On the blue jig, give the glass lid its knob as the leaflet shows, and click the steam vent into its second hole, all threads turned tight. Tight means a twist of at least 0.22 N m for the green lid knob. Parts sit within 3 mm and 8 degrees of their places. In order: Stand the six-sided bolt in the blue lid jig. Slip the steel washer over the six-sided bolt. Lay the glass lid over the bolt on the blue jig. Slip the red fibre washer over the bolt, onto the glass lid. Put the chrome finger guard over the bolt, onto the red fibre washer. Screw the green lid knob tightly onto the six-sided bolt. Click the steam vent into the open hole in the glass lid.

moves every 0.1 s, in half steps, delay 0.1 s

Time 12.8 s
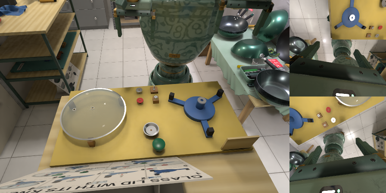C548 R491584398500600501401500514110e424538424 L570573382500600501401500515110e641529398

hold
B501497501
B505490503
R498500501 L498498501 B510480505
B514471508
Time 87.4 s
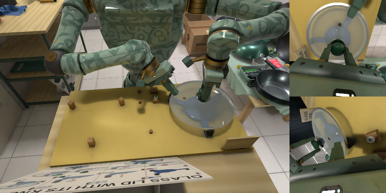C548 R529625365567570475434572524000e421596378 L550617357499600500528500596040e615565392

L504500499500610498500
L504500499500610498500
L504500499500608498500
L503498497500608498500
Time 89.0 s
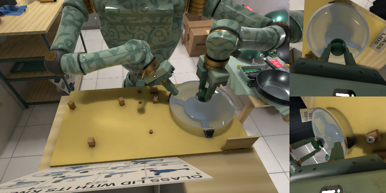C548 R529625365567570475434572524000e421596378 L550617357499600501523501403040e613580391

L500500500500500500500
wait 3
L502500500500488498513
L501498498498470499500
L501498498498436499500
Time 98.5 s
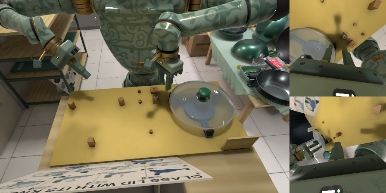C548 R446608371566571475433570525000e357572434 L514617367500600500436500577031e586545373

L477530508498392500500
R500500502 L483530506500408502500
L488528503500428502500
L494526501500458502500
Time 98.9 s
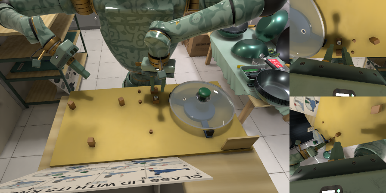C548 R446608371566571475433570525000e357571434 L509623369500600500401500511027e577541371

R500498500500500498500 L498522500498484500500
L499512502
L500504502
R500500502
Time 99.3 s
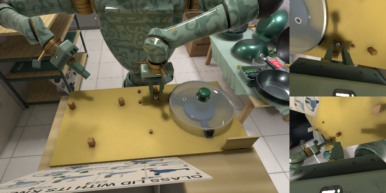C548 R446608371566571475434571525000e357571434 L508628369500600500400500492027e575542370

hold
hold
hold
L500512500
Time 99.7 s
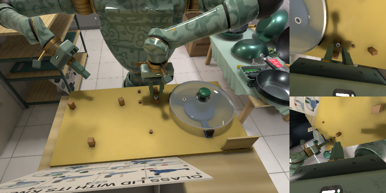C548 R446608371566571475434571525000e357571434 L508628369500600500400500492027e575542370

L500526500
L500530500
L500524500
L500514500
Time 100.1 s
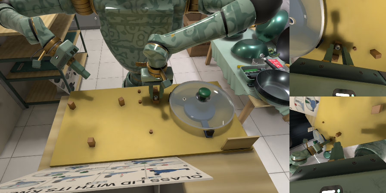C548 R446608371566571475434571525000e357571434 L508633369500600500400500492027e574545369

hold
hold
L500500502500500500473
hold
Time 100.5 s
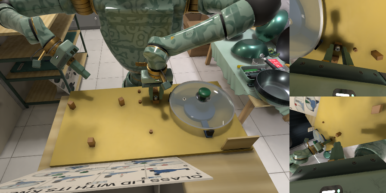C548 R446608371566571475434571525000e357571434 L508635369500600500400500492027e574547368

hold
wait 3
L500498500
hold
L500494500
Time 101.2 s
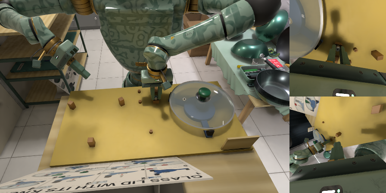C548 R446608371566571475434571525000e357571434 L508635369500600500400500492014e574547368

L500476502
L504454501
L521434493
L541426483502500500500
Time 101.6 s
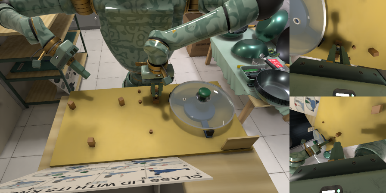C548 R446608371566570475434571525000e357571434 L509628369500600499400500492014e575543370

L565440473
L582458467
L588470465
L580478467
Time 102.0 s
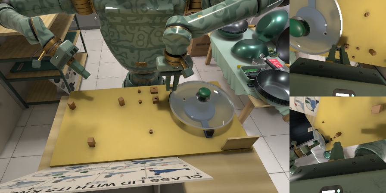C548 R446608371566570475434571525000e357571434 L524616362500600500400500492014e589538378

L554500478
L526520489
L509520496
hold
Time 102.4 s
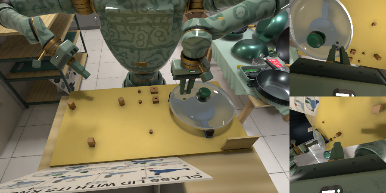C548 R446608371566571475434571525000e357571434 L533617358500600500400500492014e599540383

L500500502
hold
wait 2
L500500500
L501504496
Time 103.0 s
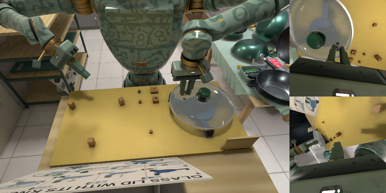C548 R446608371566571475434571525000e357571434 L533617358500600500400500492014e599541382

L503508495
L501510498
L500508500
L500510500
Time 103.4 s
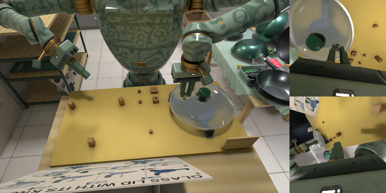C548 R446608371566571475434571525000e357571434 L534619357500600500400500492014e599542382

L500510502
L500510502
L500510500
L500510500
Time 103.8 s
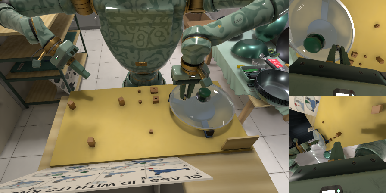C548 R446608371566571475434571525000e357571434 L534621357500600500400500492014e599543381

L500508500
hold
hold
L500504502
L500508502
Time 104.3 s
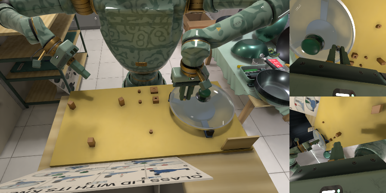C548 R446608371566571475434571525000e357571434 L534623357500600500400500492014e599544381

L500512502
L500514502
L500518502
L500520502
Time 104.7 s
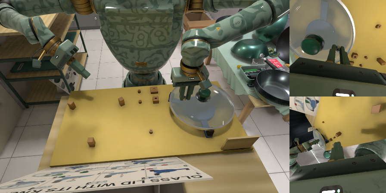C548 R446608371566570475434571525000e357571434 L534623357500600499400500492015e599544381

hold
hold
hold
L500508502502500501510
L500500502502500501509
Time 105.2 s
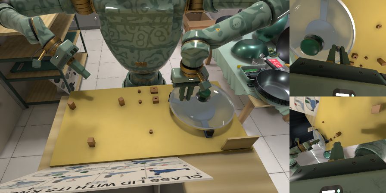C548 R446608371566570475434571525000e357571434 L534624357500600499400500492015e599544381

L498494500
L498490500
L500480500
L502474500
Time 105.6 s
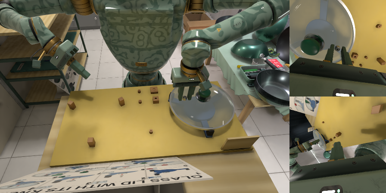C548 R446608371566571475434571525000e357571434 L534623357500600501400500492024e599544381

L500482502
hold
hold
L500500500500500500477
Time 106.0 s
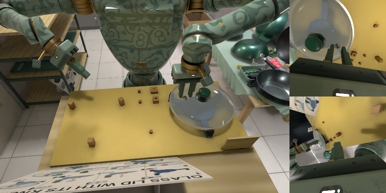C548 R446608371566571475434571525000e357571434 L534619357500600500400500492024e599542382

hold
L500498500
hold
hold
L500500502
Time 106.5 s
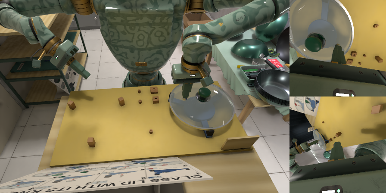C548 R446608371566571475434571525000e357571434 L534619357500600500400500492000e599542382

L500502502
L500504502
L500504500
L500508500
L500512500
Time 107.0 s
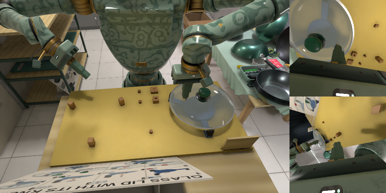C548 R446608371566571475434571525000e357571434 L534620357500600500400500492000e599543382

L500512502
L500516502
L500520502
L502522501
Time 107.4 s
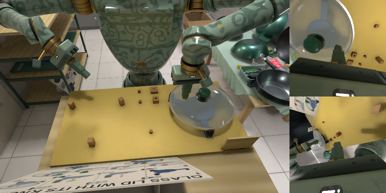C548 R446608371566570475434571524000e357571434 L534621357500600500400500492000e599543381

hold
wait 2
L502508501
L500498502502500500525
L500492502
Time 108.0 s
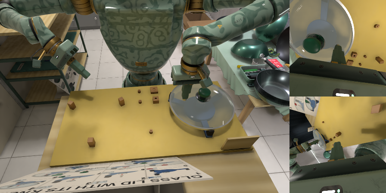C548 R446608371566570475434571525000e357572434 L534621357500600500400500492000e599543381

L500490502
L500492502
hold
L500500500
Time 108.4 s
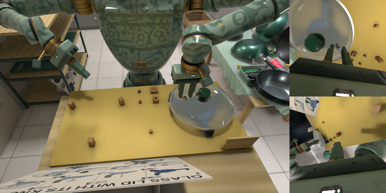C548 R446608371566570475434571525000e357571434 L534620357500600500400500492025e599542382

L500504500
L500512500
L500518502
L500514502
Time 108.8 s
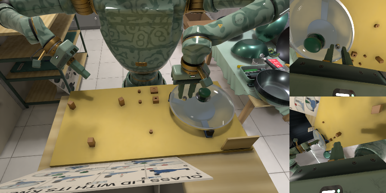C548 R446608371566571475434571525000e357571434 L534621357500600500400500492025e599543381

hold
hold
L500498500498500500475
hold
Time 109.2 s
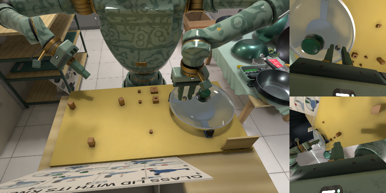C548 R446608371566571475434571525000e357571434 L534623357500600500400500492025e599544381

L500500500500500500500
hold
hold
hold
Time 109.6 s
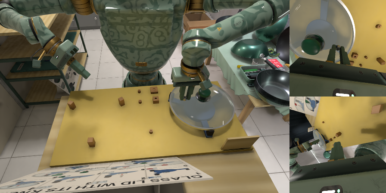C548 R446608371566571475434571525000e357571434 L534623357500600500400500492014e599544381

hold
hold
hold
L500498500
hold
L500496500
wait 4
L500496500500498500500
L500496498500496500500
L500498498500492500500
L499498496500492500500
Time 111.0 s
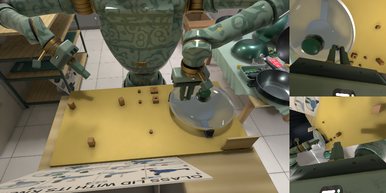C548 R446608371566571475434571525000e357571434 L534623356500600500400500490014e599544381

L499498496500492500500
L500498498500492500500
L500498500
L500500500500500500510
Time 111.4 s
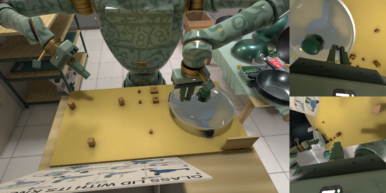C548 R446608371566571475434571525000e357571434 L534623356500600500401500484014e599544381

hold
hold
L500498502
hold
L500496502
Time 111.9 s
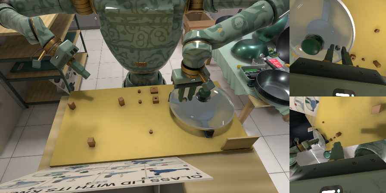C548 R446608371566571475434571525000e357571434 L534623356500600500401500485024e599544381

L500490500
L500470500
L499446504
L494426518
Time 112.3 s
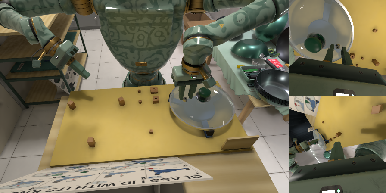C548 R446608371566571475434571525000e357571434 L534618355500600500401500485024e599542382

L487416536
L477426557
L473444573
L477462566
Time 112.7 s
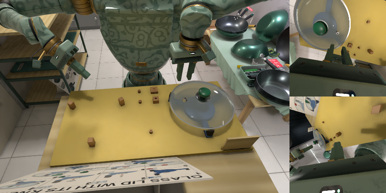C548 R446608371566570475434571525000e357571434 L530602365500600500401500485024e599532387

L483474546
L491488523
hold
hold
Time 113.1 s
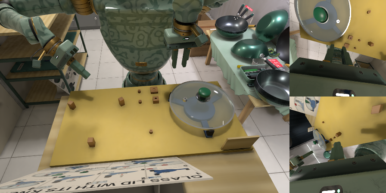C548 R446608371566571475434571525000e357571434 L528598373500600500401500485024e597526389

hold
hold
hold
hold
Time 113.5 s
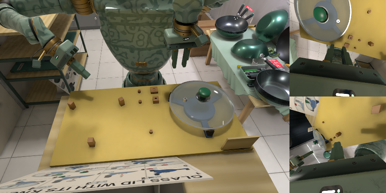C548 R446608371566571475434571525000e357571434 L528598373500600500401500485024e597526389

hold
hold
hold
hold
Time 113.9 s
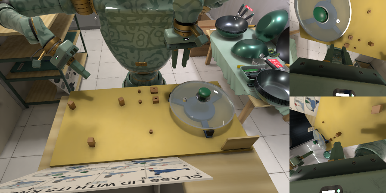C548 R446608371566571475434571525000e357571434 L528598373500600500401500484024e597526389

done
